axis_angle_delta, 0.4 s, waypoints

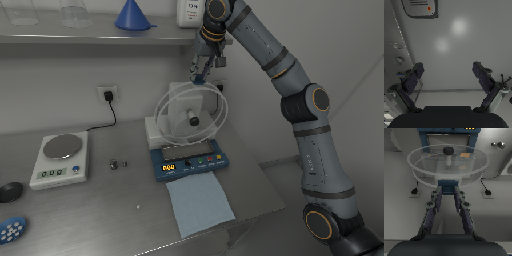R 280 -707 424, 0 -30 -95, 100 -1 0, 27. L 403 335 253, 0 0 -100, 0 100 0, 106. Camera 519 -173 721, -31 -66 -68, -94 31 12

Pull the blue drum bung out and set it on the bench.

right position: 1.6 3.2 2.4; rotation: -0.32 -0.14 0.94 2.2; gripper: 0.0
left position: -0.1 0.1 -0.1; rotation: -0.87 -0.47 0.10 0.2
